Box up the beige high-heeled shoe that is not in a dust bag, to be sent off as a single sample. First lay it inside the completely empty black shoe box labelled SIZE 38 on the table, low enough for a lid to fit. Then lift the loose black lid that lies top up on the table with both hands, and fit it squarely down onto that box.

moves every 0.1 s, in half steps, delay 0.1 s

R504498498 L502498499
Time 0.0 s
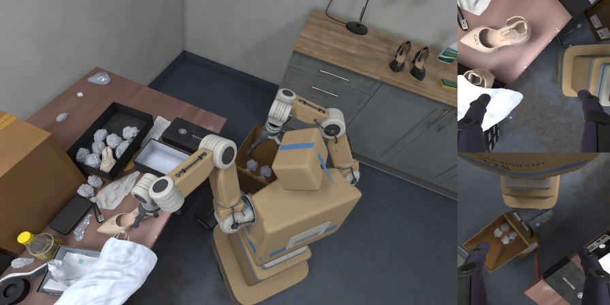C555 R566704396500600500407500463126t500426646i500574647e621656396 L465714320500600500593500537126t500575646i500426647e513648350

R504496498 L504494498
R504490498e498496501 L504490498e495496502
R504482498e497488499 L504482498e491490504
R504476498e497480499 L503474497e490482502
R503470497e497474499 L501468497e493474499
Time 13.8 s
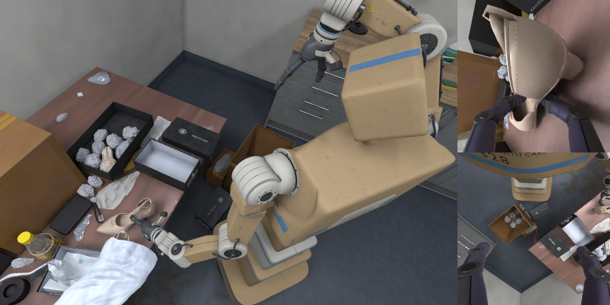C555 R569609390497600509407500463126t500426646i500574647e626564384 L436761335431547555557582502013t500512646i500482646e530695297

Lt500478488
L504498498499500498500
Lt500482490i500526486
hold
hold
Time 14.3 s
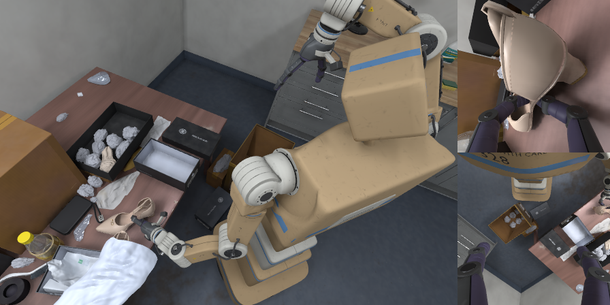C555 R569609390497600509407500463126t500426646i500574647e626564384 L437761335431547555558582502001t500506643i500489643e530695297

L503482503
L504464505
L509442509e534502511
L510424513498502501500
L512414523491506504500
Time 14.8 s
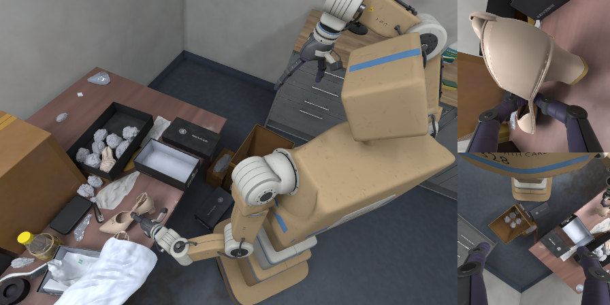C555 R569609390497600509407500463126t500426646i500574647e626564384 L438750337432548555558581501000t500505643i500488644e537695299

L516412530481512506500t500484492i500528484
L517424534475518509500
L517440534473520508500
L517446534471522509500
L517448532471522509500
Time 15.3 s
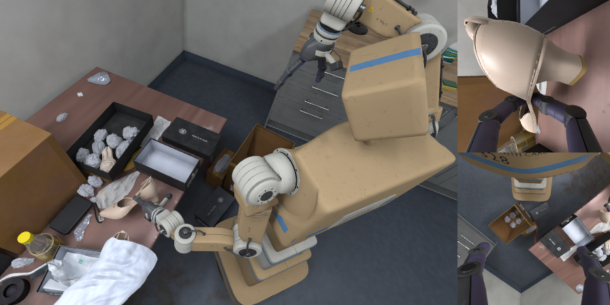C555 R569609390497600509407500463126t500426646i500574647e626564384 L442733345437557553551582473000t500504643i500488645e541695298

L518450531471520509500i500529483
L520452535471520509500
L521460541471522509500
L524474544471522509500
L527486551471520509500
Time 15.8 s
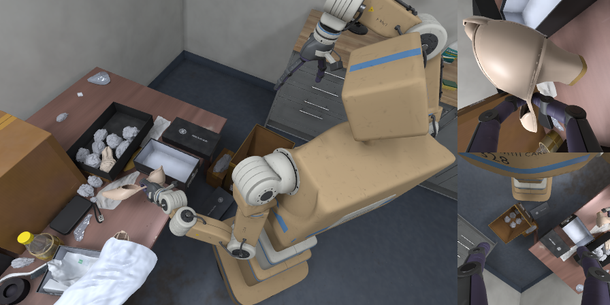C555 R569609390497600509407500463126t500426646i500574647e626564384 L447723355442566548537573443000t500504643i500488645e537695298

L531496559471520509500
L532500562471522509500
L532500562471520509500
L532502562471520509500
L538506564470522507500
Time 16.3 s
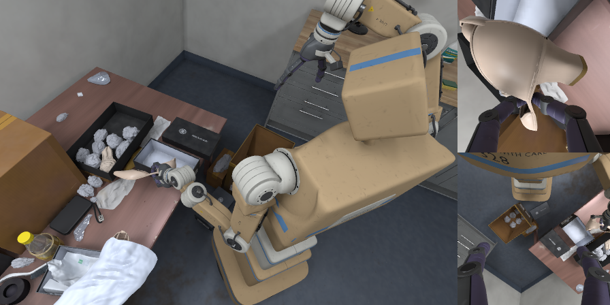C555 R569609390497600509407500463126t500426646i500574647e626564384 L455724372445574539519557420000t500504643i500488645e532696301

L539508562470520507500
L538508560470520507500
L535508554470520507500
L538504560470520507500
L538502564470520507500
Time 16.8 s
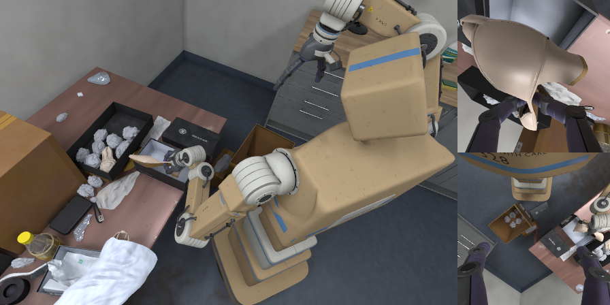C555 R568609390497600509407500463126t500426646i500574647e626564384 L464727387446580527499532405000t500505643i500488645e493684306

L536500561472518506500
L524496540484512503500
hold
hold
hold
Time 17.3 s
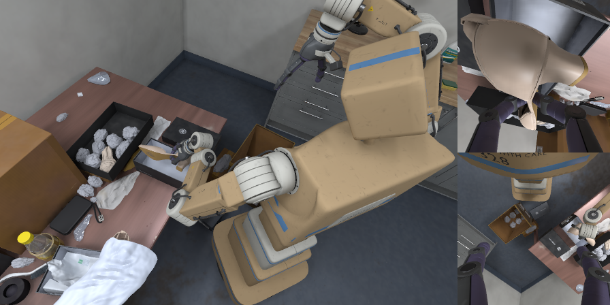C555 R569609390497600509407500463126t500426646i500574647e626564384 L468728395446581521490519402000t500505643i500488645e491683318

Lt500485491i500530482
hold
L505494502
hold
hold
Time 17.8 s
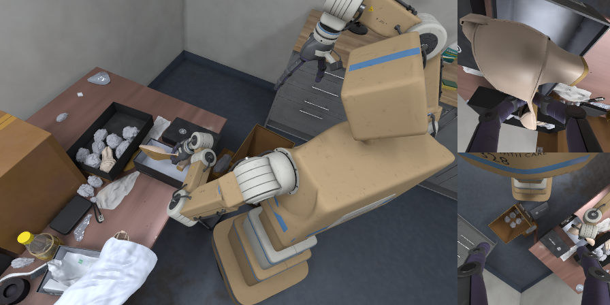C555 R569609390497600509407500463126t500426646i500574647e626564384 L468728396446581522490519402000t500505643i500488645e491683318

L502496499
hold
hold
L502522499496502506500
L502550499495504509500
L502560499496504506500
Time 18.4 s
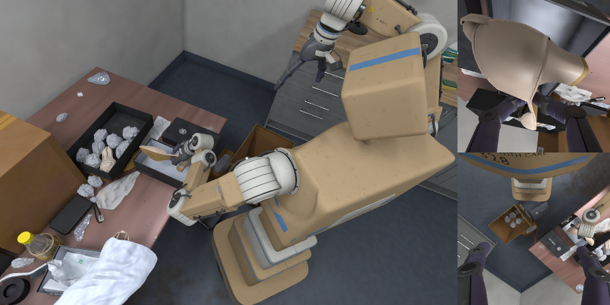C555 R569609390497600509407500463126t500426646i500574647e626564384 L468734396444580521488517402000t500505643i500488645e491683319

L504560498
L505560498500500500500
L505560496
L504548498
L504538498
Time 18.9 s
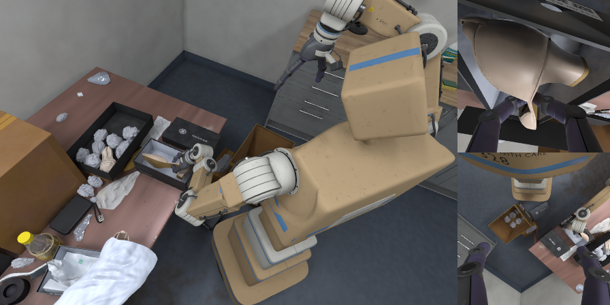C555 R569609390497600509407500463126t500426646i500574647e626564384 L468750396443580520487515402000t500505643i500488645e498687320

L504528498
L504522498t500489494i500524487
L504512498t500496498i500509496
Lt500501500i500499500
Lt500503500i500497500
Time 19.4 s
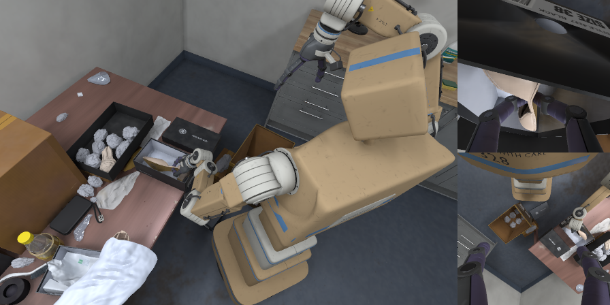C555 R569609390497600509407500463126t500426646i500574647e626564384 L468756396443580520487516402003t500506643i500487645e501688321

Lt500504500i500495500
Lt500512501i500493500
Lt500511502i500495501
Lt500508502i500498501
Li500500501
